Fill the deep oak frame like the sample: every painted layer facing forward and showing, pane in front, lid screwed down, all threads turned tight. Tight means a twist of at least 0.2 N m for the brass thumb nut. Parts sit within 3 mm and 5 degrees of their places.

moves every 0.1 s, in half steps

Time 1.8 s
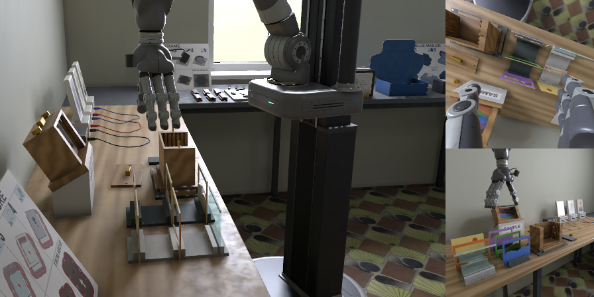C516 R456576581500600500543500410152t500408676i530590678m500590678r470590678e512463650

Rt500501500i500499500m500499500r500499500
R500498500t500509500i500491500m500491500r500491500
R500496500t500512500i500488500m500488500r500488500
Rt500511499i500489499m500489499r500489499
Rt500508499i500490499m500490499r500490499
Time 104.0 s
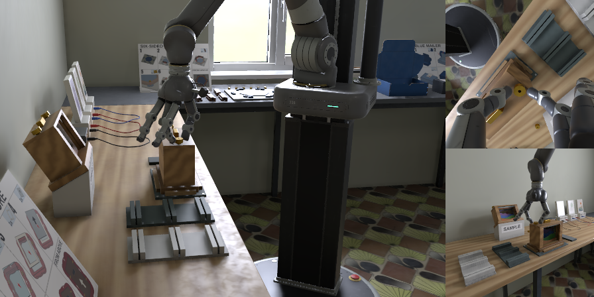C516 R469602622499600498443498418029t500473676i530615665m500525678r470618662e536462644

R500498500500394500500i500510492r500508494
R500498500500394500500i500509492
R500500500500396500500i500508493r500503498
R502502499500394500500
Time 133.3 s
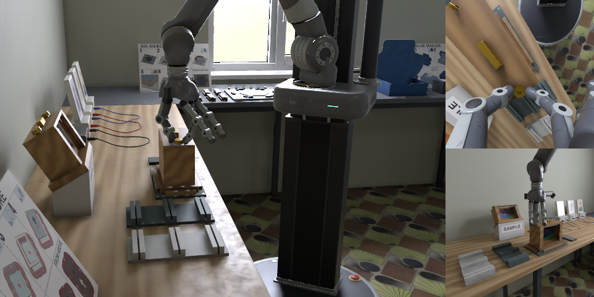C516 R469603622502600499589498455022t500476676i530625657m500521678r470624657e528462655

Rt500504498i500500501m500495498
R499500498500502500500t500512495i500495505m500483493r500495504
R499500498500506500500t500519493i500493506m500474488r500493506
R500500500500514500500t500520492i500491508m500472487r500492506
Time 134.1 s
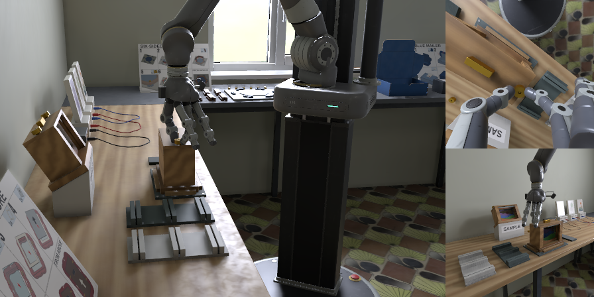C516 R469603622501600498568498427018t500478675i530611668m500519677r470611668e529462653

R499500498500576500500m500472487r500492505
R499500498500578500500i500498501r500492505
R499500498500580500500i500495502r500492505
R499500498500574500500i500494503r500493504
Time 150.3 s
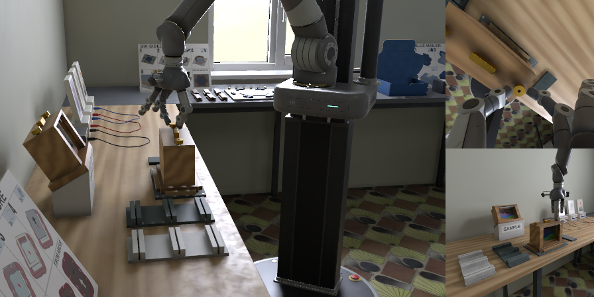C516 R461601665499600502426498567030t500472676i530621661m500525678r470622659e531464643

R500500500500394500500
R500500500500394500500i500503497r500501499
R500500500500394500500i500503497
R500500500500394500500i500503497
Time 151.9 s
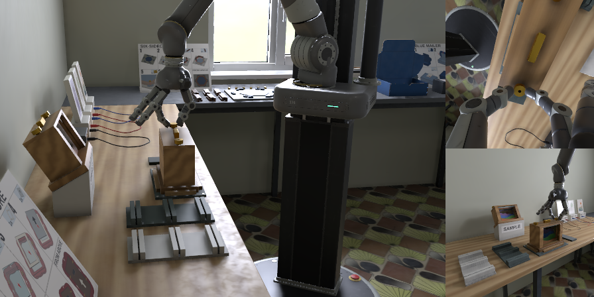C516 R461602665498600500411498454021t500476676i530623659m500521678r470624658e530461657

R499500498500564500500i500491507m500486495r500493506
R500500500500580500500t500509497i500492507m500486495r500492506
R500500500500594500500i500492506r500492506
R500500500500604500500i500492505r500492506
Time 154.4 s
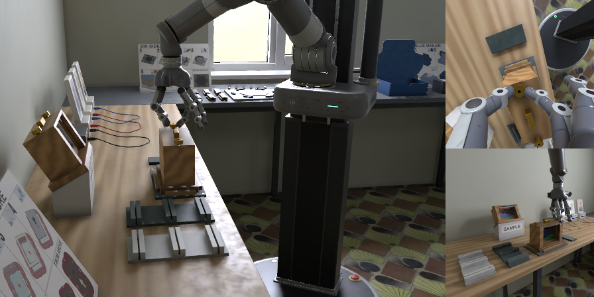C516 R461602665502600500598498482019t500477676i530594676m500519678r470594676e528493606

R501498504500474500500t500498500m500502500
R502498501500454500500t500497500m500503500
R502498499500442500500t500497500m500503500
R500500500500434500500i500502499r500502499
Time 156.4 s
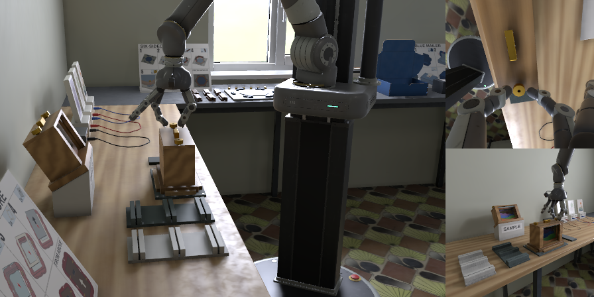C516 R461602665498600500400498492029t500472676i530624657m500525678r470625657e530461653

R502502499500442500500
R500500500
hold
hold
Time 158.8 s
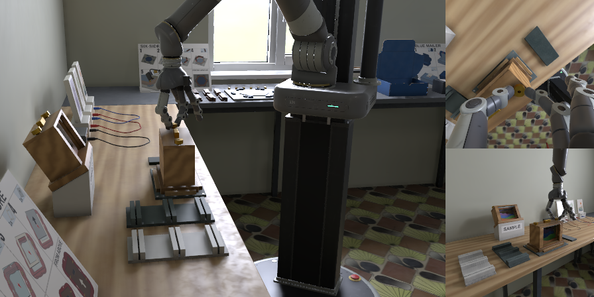C516 R461602665501600501564498577019t500477676i530597676m500519678r470598675e529478620

R501500504500602500500
R501500504502602499500
R501500504501602498500i500498500
R501500504499596498500
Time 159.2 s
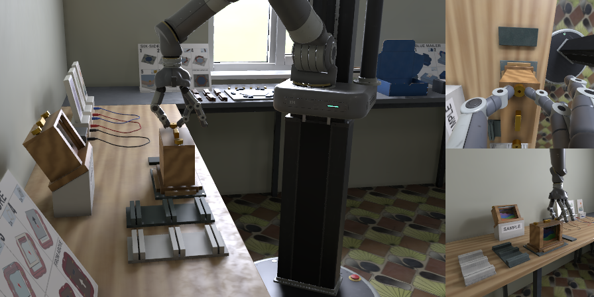C516 R461602665502600500600498508019t500477676i530596676m500519678r470595676e529489609

R501500504500558500500
hold
R501500504500502500500
hold
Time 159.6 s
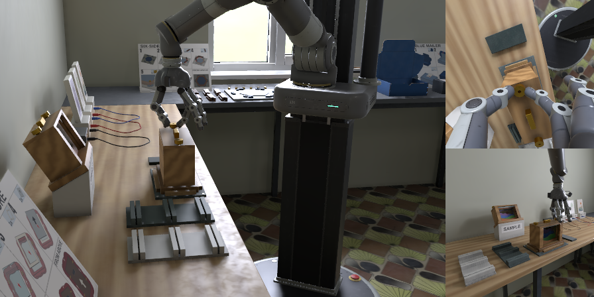C516 R461602665501600499598498481019t500477676i530594676m500520678r470595676e528494605

Rt500508498m500489496
R503498503500496500500t500502499m500496499
R503498503500490500500t500499500m500501500
R501498504501474498500t500498500m500502500
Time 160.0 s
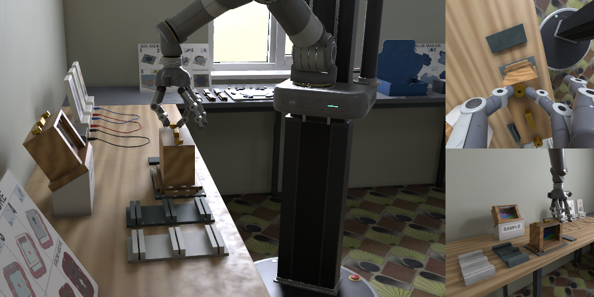C516 R461602665501600499599499484021t500476676i530594676m500521678r470595676e528493606

R501498502501454498500t500497500m500503500
R500498500500442500500t500497500m500503500
R502498499498432501500i500507497m500503500r500507497
R502500499500418500500i500515492r500518490
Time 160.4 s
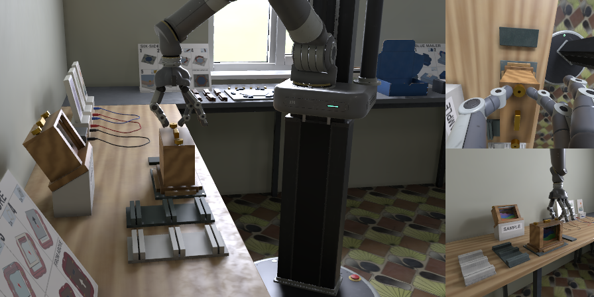C516 R461602665502600500598498520027t500473676i530594676m500524678r470595676e529486611

R501500502500406500500i500521488r500520489
R500500500500400500500i500519488r500518488
R500498500500398500500i500514490r500512491
R500498500500398500500i500509493r500508493
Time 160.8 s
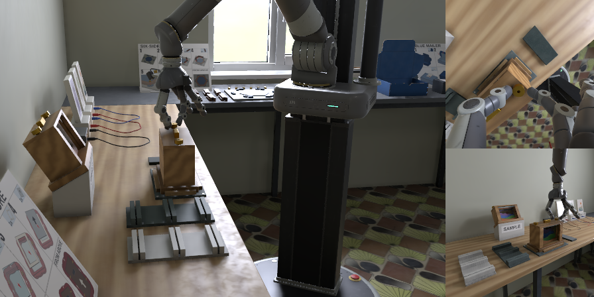C516 R461602666502600502551498586029t500472676i530618662m500525678r470619662e530476622

R498498501500398500500r500505496
R498500501500398500500
R500500500498398501500i500502499r500502499
R500498500498400501500
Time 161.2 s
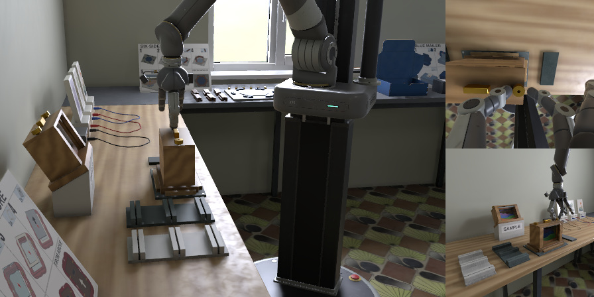C516 R461602666500600502474498596029t500472676i530624657m500525678r470624657e530468635

R500498500500400500500
R499500498500398500500
R500500500500398500500i500501499
R501500502500398500500i500502498
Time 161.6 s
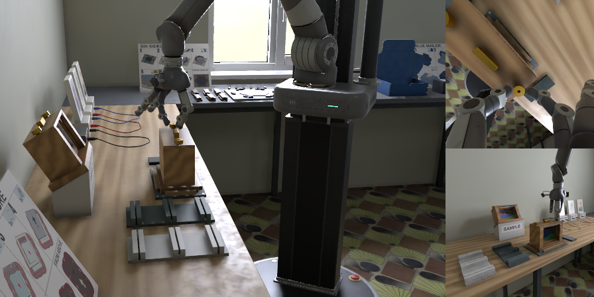C516 R461602665499600501413498549029t500472676i530623659m500525678r470624657e530463646

R500500500500400500500
R499502498500400500500
R500500500500406500500
R500500500500442500500
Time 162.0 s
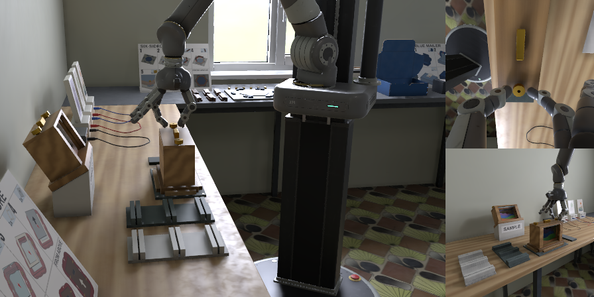C516 R461602665498600500403498475029t500472676i530623659m500525678r470624657e530461654

hold
hold
hold
Rt500505500i500502498m500495500
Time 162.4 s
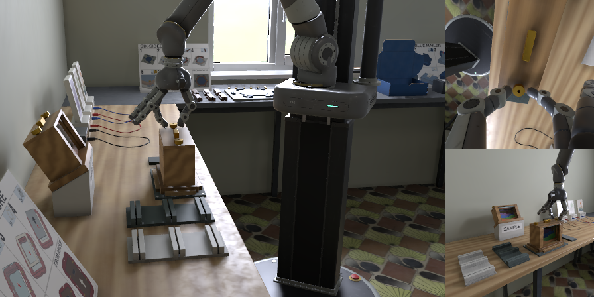C516 R461602665498600500406498467029t500472676i530623659m500525678r470624657e530461655

R502502499t500506500
R502502499500502500500m500494500
R500500500500508500500t500501500m500498500
R500500500500526500500t500504498i500502498m500494497r500499501
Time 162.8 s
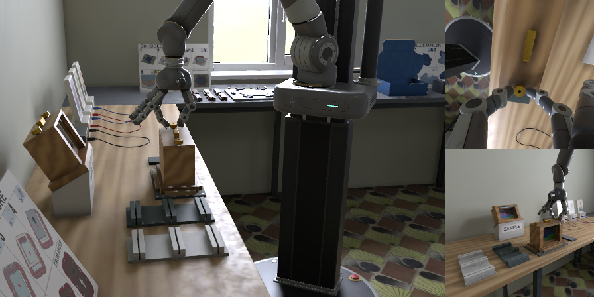C516 R461602665498600500405498470023t500475677i530622659m500522679r470624657e530461655

R500500500500544500500t500508497i500498502m500488495r500496504
R499500498500556500500t500511496i500494505m500485494r500491507
R500500500500566500500i500492506r500491507
R500500500500582500500i500492506r500492506
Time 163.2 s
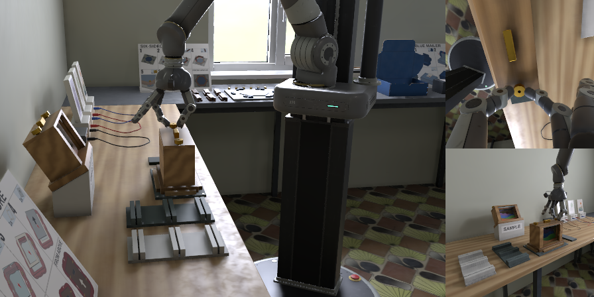C516 R461602665498600501401498511019t500477676i530615665m500519677r470617664e530462651

R500500500500596500500i500494504r500492505
R500500500500602500500i500498501r500492505
R500500500500602500500r500492505
R500500500500602500500i500503498r500492505e502522448
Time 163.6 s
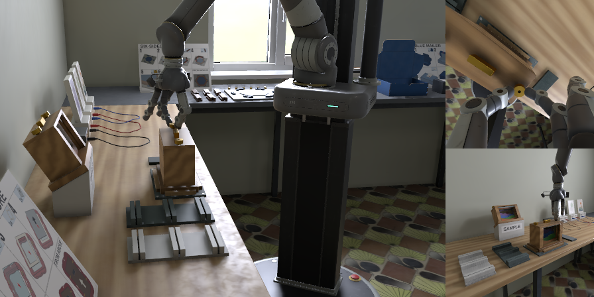C516 R461602665499600501436499577019t500477676i530604673m500519677r470607670e530465642

R500500500501602502500r500492505
R500500500501602502500i500504497r500492504
R501500502500602500500
R501500502499602498500
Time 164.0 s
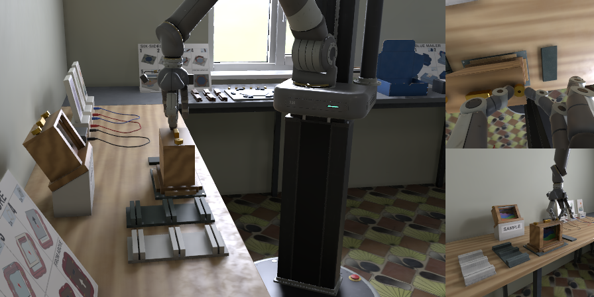C516 R461602665500600502511498599019t500477676i530603673m500519677r470598675e530471630

R501500502500602500500r500497501
R501500502502602499500
R501500502502602499500
R501500502500600500500
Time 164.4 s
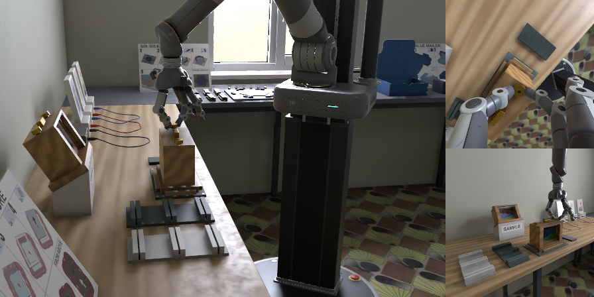C516 R461602665502600501579498562019t500477676i530602674m500519677r470595676e529480617

R501500502500600500500
R501500502500602500500
R501500502500596500500
R501500502499558498500
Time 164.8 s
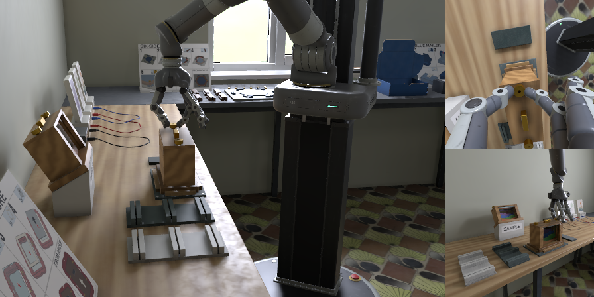C516 R461602665501600500599499490019t500477676i530602674m500519677r470595676e529492606

R501500502499518498500
hold
R502500501
Rt500507498i500505497m500490497
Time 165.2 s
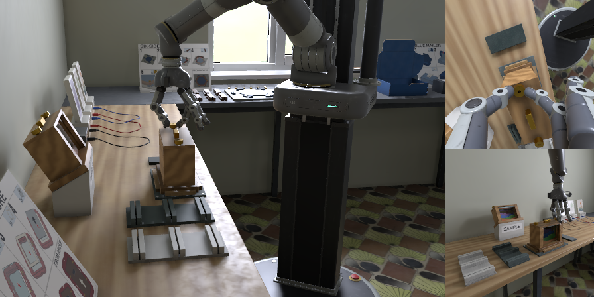C516 R461602665502600499598498482019t500477676i530602674m500519677r470595676e528494605

R502498501500496500500t500502499i500502499m500497499
R501498502500492500500t500499500i500501500m500501500
R501498502500474500500t500498500m500502500
R501498502500456500500t500497500m500503500
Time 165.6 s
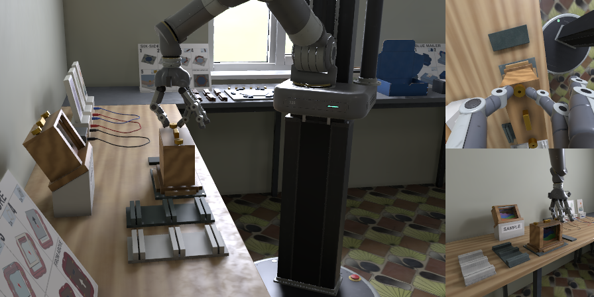C516 R461602665502600500600498496024t500475676i530602674m500522678r470595676e528492607

R502498499500442500500i500498501
R500498500500432500500t500498500i500502499m500502500r500505497
R500498500500418500500
R501500502500406500500i500512492r500513493
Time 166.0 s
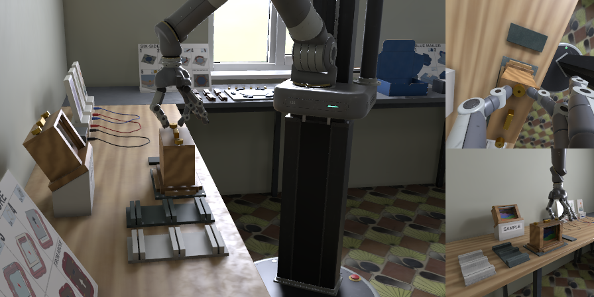C516 R461602665502600501586498552028t500473676i530605672m500524678r470599673e529484614

R500500500500400500500i500509494m500501500r500518490
R500498500501398502500i500514489m500501500r500515491
R500498500500398500500i500510492m500501500r500512491
R500498500500398500500i500506495r500510492
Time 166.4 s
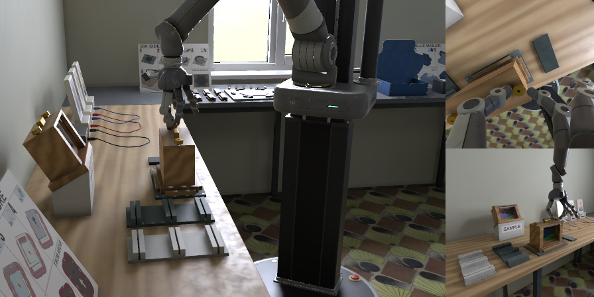C516 R461602666501600502523498597029t500472676i530615665m500525678r470617662e530473626

R498500501500400500500i500505496r500508494
R500500500500398500500i500505496r500505496
R500498500500398500500
R500498500500400500500i500505496
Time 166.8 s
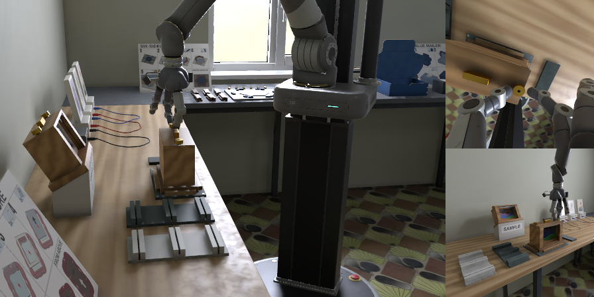C516 R461602665499600502447498585029t500472676i530618663m500525678r470624657e530466638

R500500500500400500500i500505496
R500500500500398500500i500505496
R500500500500398500500i500504496
R500500500500398500500i500503497
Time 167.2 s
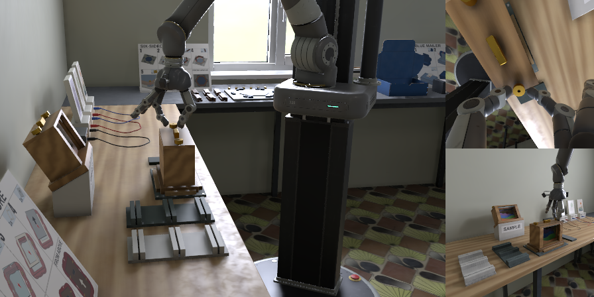C516 R461602665498600501402498521029t500472676i530623659m500525678r470624657e530463648

R500502500499398498500
R500500500499406498500
R500500500500444500500
R500500500498482501500
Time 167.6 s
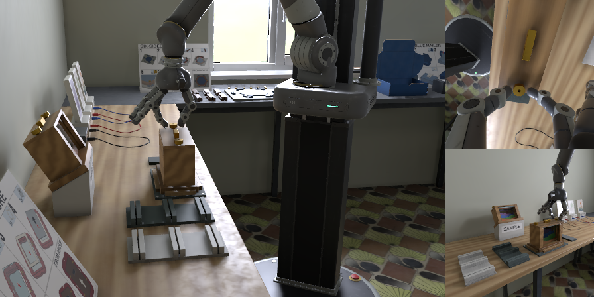C516 R461602665498600500406498467029t500472676i530624657m500525678r470624657e530461655

hold
R499500498500502500500
hold
hold
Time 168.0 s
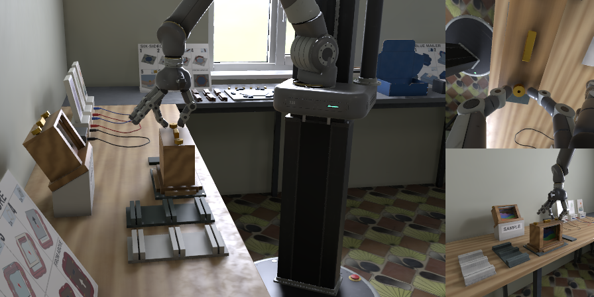C516 R461602665498600500406498467029t500472676i530624657m500525678r470624657e530461655

Rt500505500m500496500
Rm500495500
R500502500500502500500t500505500m500495500
R500502500500508500500t500500499m500495500
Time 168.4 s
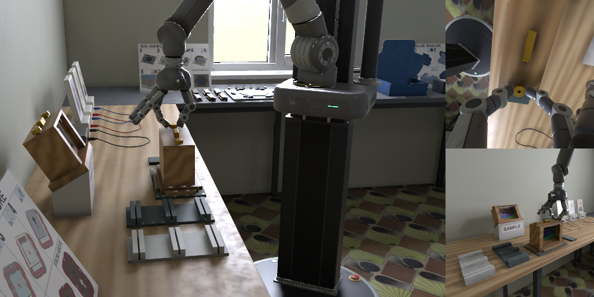C516 R461602665498600500405498468022t500476676i530624657m500521678r470624657e529461655

R500500500500526500500t500502499m500498499
R500500500500544500500t500506498i500497503m500493497r500497503
R500500500500558500500t500511497i500493506m500488495r500493506
R500500500500566500500t500511496m500486495r500493506
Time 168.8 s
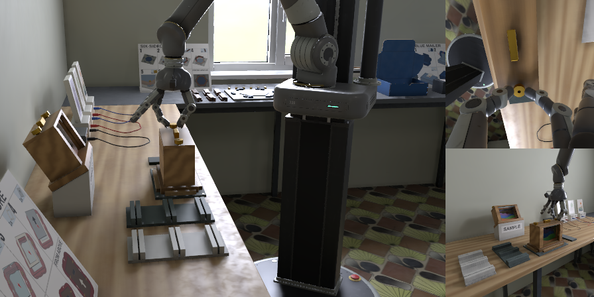C516 R461602665498600500400498505020t500477676i530620661m500520677r470620661e530462652

R500500500500582500500i500492506r500492506
R500500500500596500500t500510497i500492506r500492506
R500500500500600500500i500492506r500492506
R500500500500602500500i500492505r500492505e500518448
